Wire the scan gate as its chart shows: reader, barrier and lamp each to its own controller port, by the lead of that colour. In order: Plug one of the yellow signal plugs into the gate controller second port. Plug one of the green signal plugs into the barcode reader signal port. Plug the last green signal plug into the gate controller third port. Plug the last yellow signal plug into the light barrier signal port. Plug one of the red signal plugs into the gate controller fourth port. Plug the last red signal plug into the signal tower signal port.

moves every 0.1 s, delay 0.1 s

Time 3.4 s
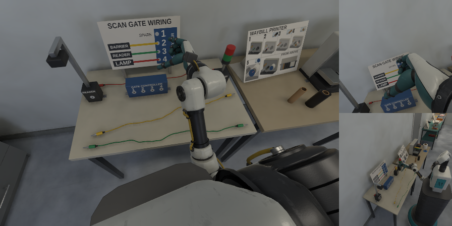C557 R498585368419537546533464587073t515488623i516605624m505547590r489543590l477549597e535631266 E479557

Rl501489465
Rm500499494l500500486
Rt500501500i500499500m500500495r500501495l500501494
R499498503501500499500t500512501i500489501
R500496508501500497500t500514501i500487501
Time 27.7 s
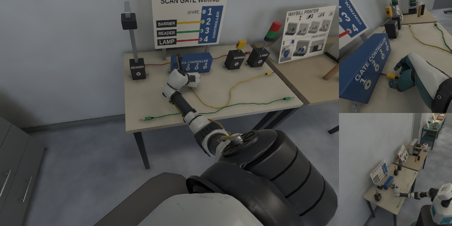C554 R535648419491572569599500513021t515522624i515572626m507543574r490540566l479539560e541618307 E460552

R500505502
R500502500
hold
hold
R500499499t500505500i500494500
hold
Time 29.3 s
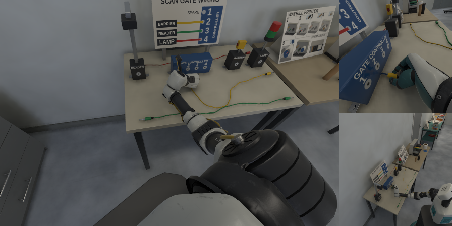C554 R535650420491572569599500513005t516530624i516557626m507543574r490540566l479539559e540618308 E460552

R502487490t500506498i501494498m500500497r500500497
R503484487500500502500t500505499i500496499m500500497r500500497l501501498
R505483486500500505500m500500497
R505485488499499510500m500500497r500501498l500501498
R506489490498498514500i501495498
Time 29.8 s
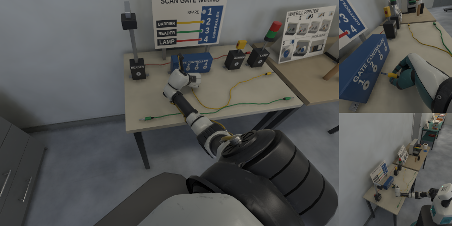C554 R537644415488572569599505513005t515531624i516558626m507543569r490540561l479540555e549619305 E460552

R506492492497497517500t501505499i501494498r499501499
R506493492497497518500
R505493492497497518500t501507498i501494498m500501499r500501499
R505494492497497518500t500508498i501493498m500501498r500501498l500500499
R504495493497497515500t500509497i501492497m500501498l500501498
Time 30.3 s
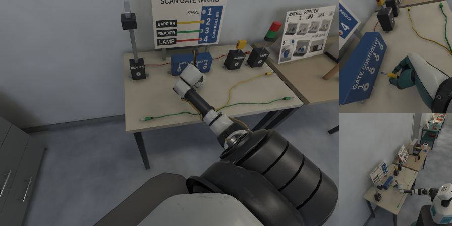C554 R538641411464568564593534516005t516531624i516557626m507544567r490541560l479540554e569612304 E460552

R503496495498498511500t501509497i502490496m500500497r500501497
R501496497499499506500t501510497i502489496l500501498
Rt501509498i502491497m500500498
Rt500506499i500495499
Rt500504499i500496499m500500501r500500501l500499501
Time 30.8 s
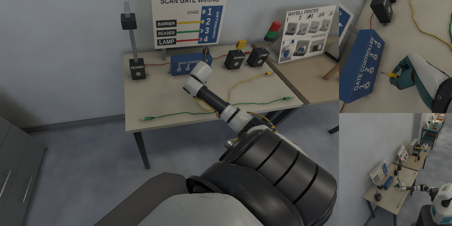C554 R539640410454563562587547517005t516531624i516557625m507545563r490543557l478542551e577606304 E460552

Rm500500503r500499502l501499502
hold
Rr500500502
hold
hold
R499501514496498499500
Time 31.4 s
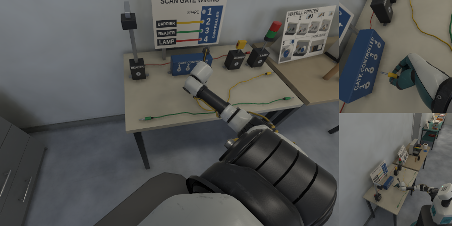C554 R539640410454564562587547517005t516530624i516557626m507545566r490542559l479541553e577606304 E460552

R497502526492496499500m500499501l500500501
R496502525493496499500
R496500514t501506499i501494498
R498499508t501507498i501493497m500500499r499500499l500500499
R499497507t501505499i501495498
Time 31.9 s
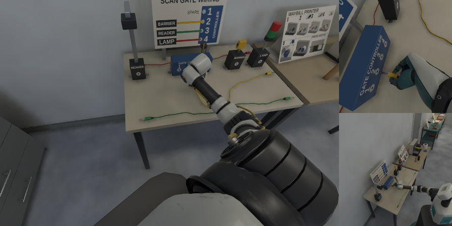C554 R538642418452569554587547517005t516530624i516557626m507544567r490542560l479541554e565608311 E460552

R498497508
R498498508m500500501l500500501
Rt500505499r500500501
R499498501
hold
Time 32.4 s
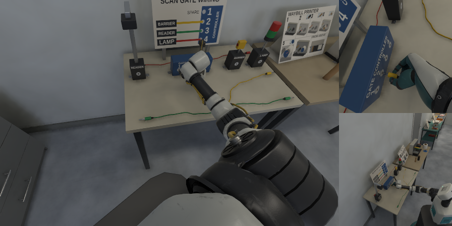C554 R537642422452569554587547517005t516530624i516557625m507544567r490542559l478541554e561608314 E460552

R500498499
hold
R499498500t501509498i501492498
R498497502t502515496i502486495m500500499r500500499l501500499
R498497504t502517495i503484494m500501498r500500498l501500498
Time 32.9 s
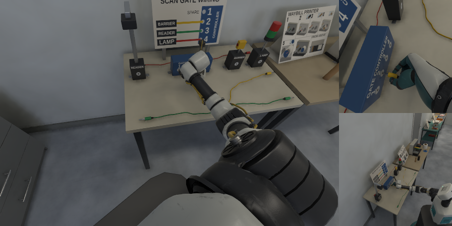C554 R537642423452569554587547517004t516531624i516557626m507544567r490542560l478541554e559608314 E460552

R498496507t502517495i503483494m500500497r500501497
R497496509t503520493i504479491m500500497l500501498
R495496511t504523491i504476489m500500498r500501498
R495498511t504527489i505473487
R496497512t505530487i506470484
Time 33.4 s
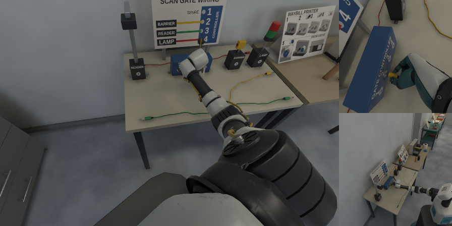C554 R536641426452569554587547517003t514532624i516557626m507544564r490543557l478542551e554607318 E460552

R495497513t507532485i507467481
R495498514t506534484i507466480
R495499511m500501499
hold
hold
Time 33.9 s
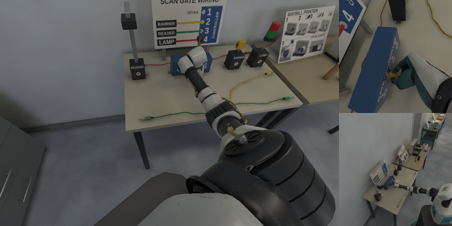C554 R535641430452569554587547517003t511533624i516556625m507545563r490543556l478542551e551606321 E460552

R497499502
R498499499
R499499497
R500498495
hold
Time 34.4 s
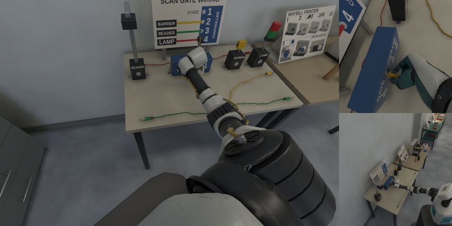C554 R536641428452569555587547517003t513533624i516556625m507546563r490543556l478542551e553606318 E460552

hold
R499498496
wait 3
R500498497t502518494i503481492
Rt499500500i500499500
Rt500498500i500502500
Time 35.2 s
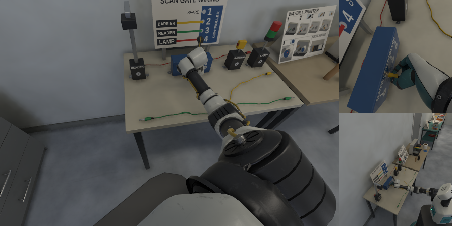C554 R536641428452569555587547517004t514532624i517557626m507546563r490543556l478542551e553606318 E460552

Rt500496500i499504500
Rt500492500i499510499m500500502r500499502l500499501
Ri498511499m500498506r500498504l500500503
Rt501497500i499507500m500499504r500499503l500499504
Rt501501500i499501500m499499508r500499507
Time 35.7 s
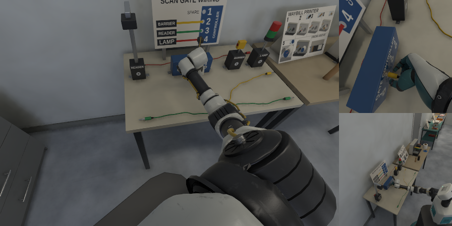C554 R536641428452569554587547517017t514524624i515569625m507544567r490541560l478541554e554606318 E460552

Rr500499505l501497504
R500498499i500499500r500499505l501498503
Rm500500502l501499503
Rm500500502
R500497499
R500495497
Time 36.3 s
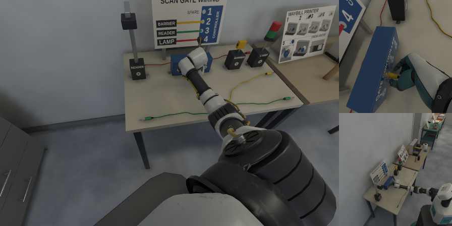C554 R536641428452569554587547517015t515526624i515568625m506543574r490540566l479539559e553606318 E460552

R500490494l500500501
R500485489
R496480483501498500500
R489477477501496500500
R480477473502493499500
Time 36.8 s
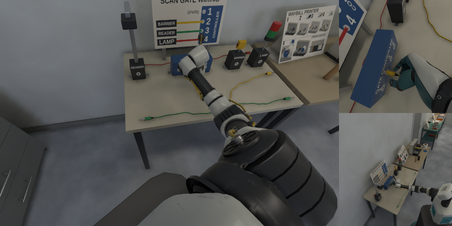C554 R534634422451568554586547520015t515526624i515568625m506543574r490540566l479539560e561606315 E460552

R473479470504489498500
R469484467505486498500
R469488465505483498500
R471492466505481498500
R474495467506480497500
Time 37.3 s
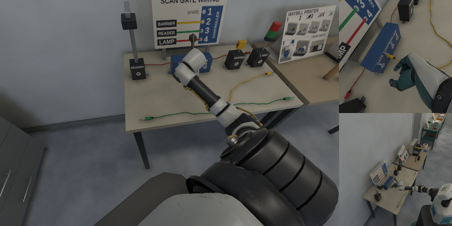C554 R520627406441566546580541544015t515526624i515568625m506543574r490540566l479539560e570609307 E460552

R477498468507480497500
R479501468507480497500
R481502469506481498500
R482503470506481498500
R483504470506480497500
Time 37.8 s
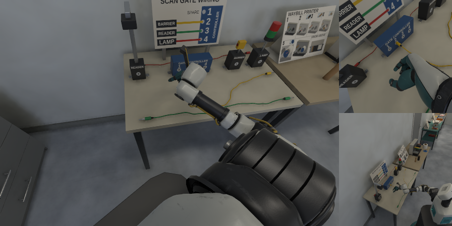C554 R509628390431565532562530572015t515526624i515568625m506543574r490540566l479539560e581607299 E460552

R484505470506480497500
R485505471506480497500
R485506472506481497500
R486507472506481497500
R486507472507481498500
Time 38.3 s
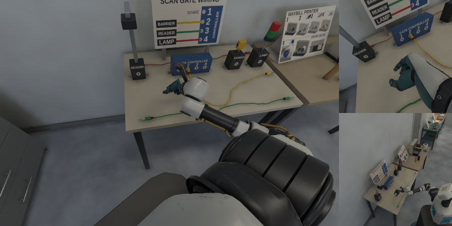C554 R501631375427567515535519592015t515526624i515568625m506543574r490540566l479539560e589604292 E460552

R487508471507480498500
R487509471506480497500
R488510471506481497500
R487510471506481497500
R488510472506482497500
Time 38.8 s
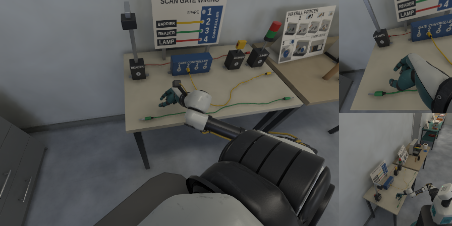C554 R496637360428569498503507600015t515526624i515568625m506543574r490540566l479539560e593604285 E460552

R489509475505483498500
R492507481504487498500
R494504487503491499500
R496502492502495499500
hold
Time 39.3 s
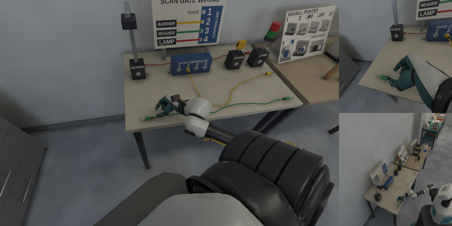C554 R492640351431572488483500599015t515526624i515568625m506543574r490540566l479539560e593606281 E460552

R498499499500499500500
hold
hold
hold
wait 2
R498500500
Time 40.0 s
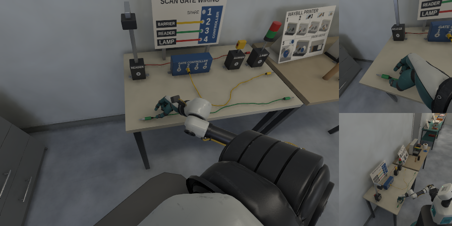C554 R492640350432572488482500598015t515526624i515568625m506543574r490540566l479539560e593606281 E460552

hold
hold
hold
R496501499t500496500i500503500
R493504499
R487507498t500497500
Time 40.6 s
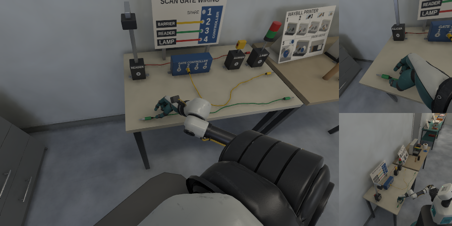C554 R491641350432572488482500598018t515524624i515570625m506543574r490540566l479539560e590610279 E460552

R483510498500499499500
R482512497
R484513497
R488512498
R492510499
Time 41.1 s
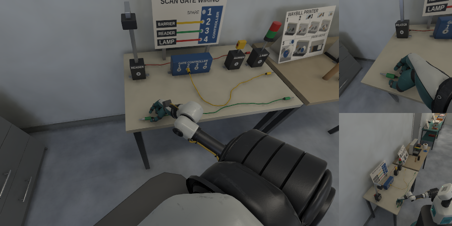C554 R484647349432572487481500598020t515522624i515571625m506544574r490540566l479539560e575622271 E460552

R496507499
R497504499
R498501499
R499501499500500500500
hold
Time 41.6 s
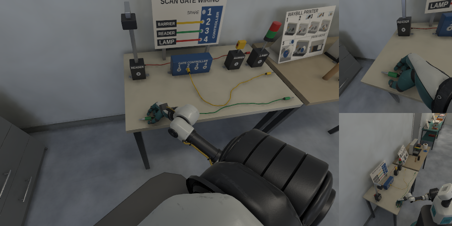C554 R482650349432572487481500598020t516523624i515571625m506544574r490540566l479539560e572624270 E460552

hold
Rt499505500i500495500
hold
Ri499495500
Rt499504500i500494500
Rt499504500i500494500
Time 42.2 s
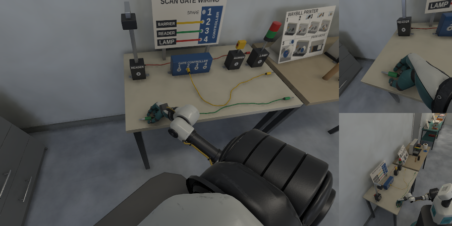C554 R483650349432572487481500598014t516527624i515568626m506544574r490540566l479539560e572624270 E460552

Ri500493499
Rt499504500i500493500
Rt499504500i500494500
Rt499504500i501495500
Rt499502500
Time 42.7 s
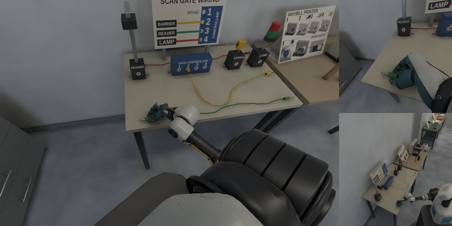C554 R483650349432572487481500598005t516531625i516559626m506544574r490540566l479539560e572624270 E460552

Rt499506498i501493497m500500499r500500499l500501499
Rt499510497i501489496m500500497r500500497l501500497
R499500499t499511497i501489496l501500497
R499497500i502489497m500500497r500500497l501501497
R499492500m500500497r500500497l501500497
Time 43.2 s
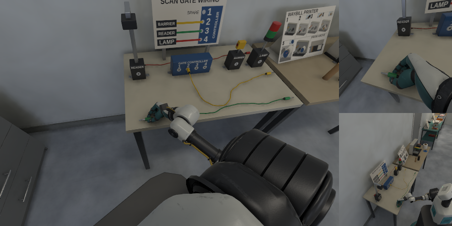C554 R483650349432572487481500598004t516532625i516557625m506544572r490540563l479539557e572624270 E460552

R499484500t500510497i502491497m500500497r500500497l500500498
R499478501500501500500t501507498i500494498m500500497r500500497l500500498
R498476503499504501500t501505498i500495498m500500497r500501498
R496477507498508502500l500501499
R495482511496512503500t502506499r500502500
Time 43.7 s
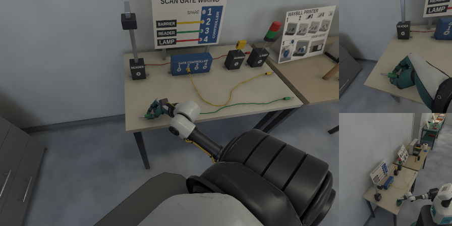C554 R482642350431571489485501599005t515531624i516557626m506544567r490540559l479540554e573623273 E460552

R494487514495515503500i501496499
R493492516495517503500
R492495518495518503500
R492496518495519504500
R493497518495519504500i500494498m500500501l500500501
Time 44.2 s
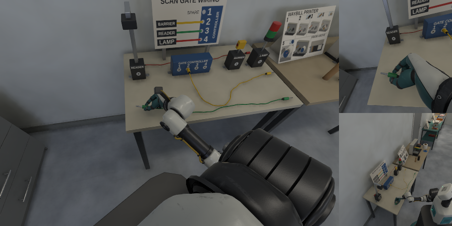C554 R479637359426567503512509599004t516531625i516558626m506544567r490542559l479540553e557630272 E460552

R493497517494519503500t501507498i501493498m500501500
R493497518494519503500t501506498i501494498m500500499r500500499l500501500
R492498518495520503500m500500499
R492499518495519503500t501507498i501493498l500500499
R492499517495519504500t501508498i501492498m500500499
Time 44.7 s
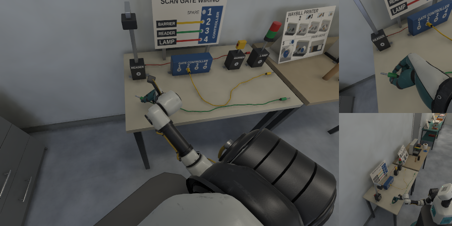C554 R476636369426563522543520588005t516531624i516558626m506544566r490542559l478541554e538633273 E460552

R493499518495519504500t501507498i501493498r499500499
R493500518495519503500t501506499i500495499
R492500518494519503500i500495498m500500501r500500501
R491501517494519504500l501500501
R492501517495519504500
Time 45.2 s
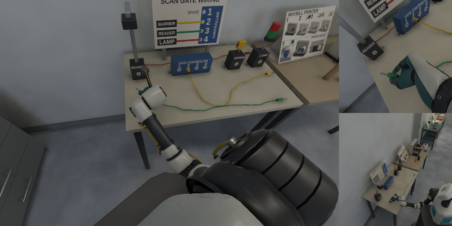C554 R473637379432562539567532567005t516531625i516558626m506544566r490542559l478541553e522630278 E460552

R492502518495520503500
R493502518495519503500
R492503518494519504500
R492503517494519504500t499505498i501493498m500500501
R493502515495517503500
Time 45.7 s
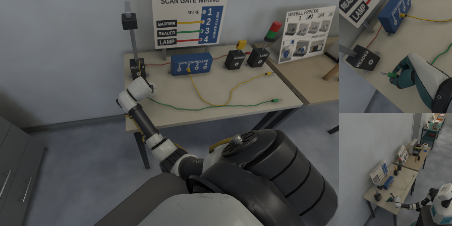C554 R469639390444562554583542537005t516532625i516558626m506544567r490542559l479541554e510624288 E460552

R494502512496514502500
R496501509497510502500
R497500506498507502500
hold
hold
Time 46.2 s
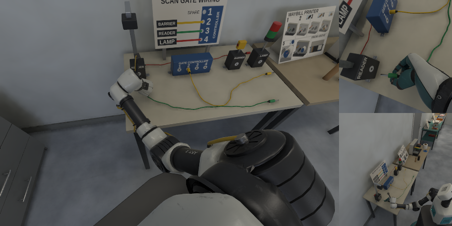C554 R467641395453564561586547518005t514531624i516557626m506544567r490542559l479541554e504620293 E460552

hold
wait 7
R501497498
hold
R500498499
hold
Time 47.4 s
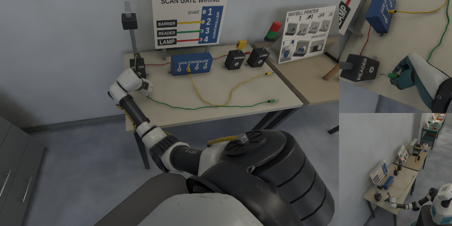C554 R468640395453564561586547518005t514531624i516557626m506544567r490542559l479541554e504620293 E460552

hold
hold
R499498505498504499500
R498498512496508499500
R497497517495510498500
R497498516495510498500
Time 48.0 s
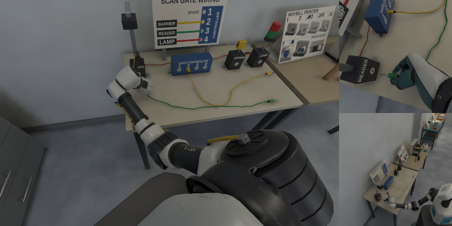C554 R467641399457566562588547510005t514531624i516557626m506544567r490542559l479541554e501615299 E460552

R498498512497507499500
R498498508
R499498506
R498497507
R498497509
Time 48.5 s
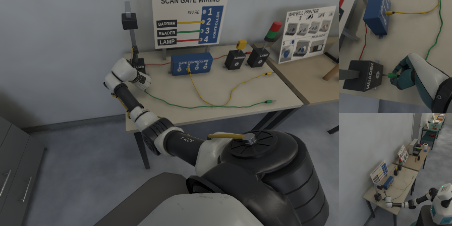C554 R467641405463569562589546501005t514531624i516557626m506544567r490542559l479541554e498609305 E460552

R498498509
R499498505
hold
hold
hold
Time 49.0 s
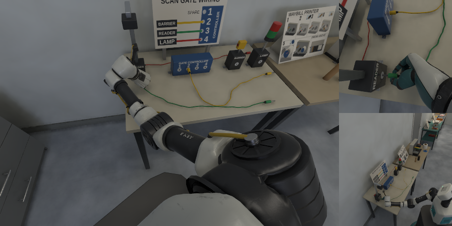C554 R466640408463569562589546501005t514531624i516557626m506544567r490542559l479541554e497607307 E460552

hold
hold
R499498501t502508499i501492498
R498498503t502513497i502487496
R497497506t503518495i503482493m500500498r500500499l500500499
R496496507m500500497r500501498l500501498
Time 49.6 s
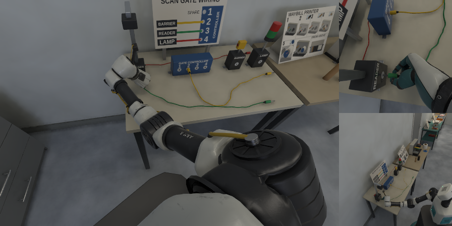C554 R465641409463569562589546501004t514532624i516557626m506544567r490542559l479541554e496605308 E460552

R496495510t504519494i504480492r500501497
R496496511t505523492i505476490m500500497l500501498
R496496512t505525490i504473487
R496497512t508527489i501470484m500501499
R496498511t512530487i507467482
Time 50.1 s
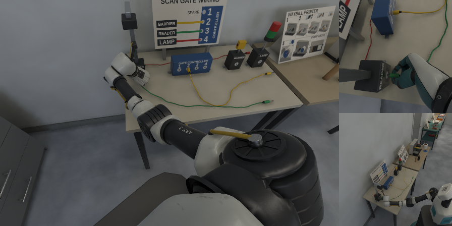C554 R464640413464570562589545501001t508535623i516557626m507545563r490543557l478542551e494600313 E460552

R496498511t511533484i508465479
R496498508
Ri507465480
hold
hold
